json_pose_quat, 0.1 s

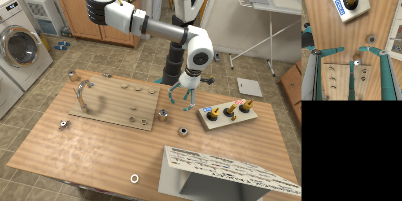R 452 -379 113, 0 0 -100, 30 -95 0, 57, tips 0 -35 199, 30 17 200, -30 18 199. Base. Camera 699 -757 698, -47 36 -81, 55 83 5
{"arm": {"position": [0.452, -0.379, 0.113], "rotation": [0.001, -0.989, -0.150, -0.001], "gripper": 0.057, "thumb": [0.000, -0.035, 0.199], "index": [0.030, 0.017, 0.200], "middle": [-0.030, 0.018, 0.199]}, "base": [0.000, 0.000, 0.000]}

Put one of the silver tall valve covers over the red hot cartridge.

{"arm": {"position": [0.432, -0.440, 0.100], "rotation": [0.002, -0.987, -0.159, 0.000], "gripper": 0.058, "thumb": [0.000, -0.036, 0.199], "index": [0.031, 0.017, 0.200]}}
